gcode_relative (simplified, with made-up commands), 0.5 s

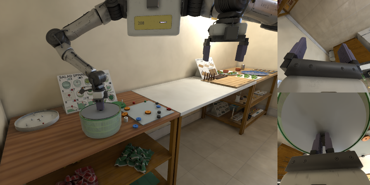R 264 -280 144, 0 -1 -100, -97 -26 0, 11. L 445 270 445, 0 0 -100, 0 100 0, 94. Base. Camera 1000 82 498, -93 -17 -32, -18 98 -1

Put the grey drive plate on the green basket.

T1 G91 G1 X0.5 Y-0.1 Z-9.9 A0.0 B0.0 C0.0 S24.3
